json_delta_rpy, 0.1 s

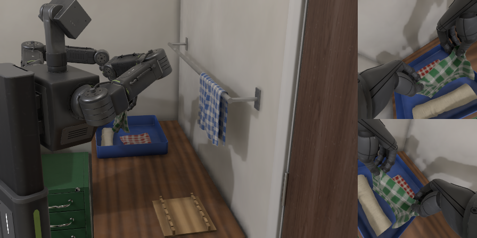R 443 181 210, -17 18 -97, 96 -20 -21, 1, tips 13 33 103, 18 46 105, 3 47 104, -10 43 103, -23 44 92. L 481 294 210, -25 -5 -97, -88 43 21, 1, tips 14 -35 103, 18 -48 105, 4 -50 105, -11 -44 102, -23 -46 92. Base. Camera -582 -1289 781, 64 70 -33, 74 -67 2

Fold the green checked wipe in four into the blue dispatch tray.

{"right": {"position": {"x": 0.9, "y": 7.6, "z": -2.4}, "rotation": {"roll": 0.2, "pitch": 0.0, "yaw": -1.0}, "grip": 0.00}, "left": {"position": {"x": 3.4, "y": 7.0, "z": -2.7}, "rotation": {"roll": -0.2, "pitch": 0.1, "yaw": -1.2}, "grip": 0.00}}
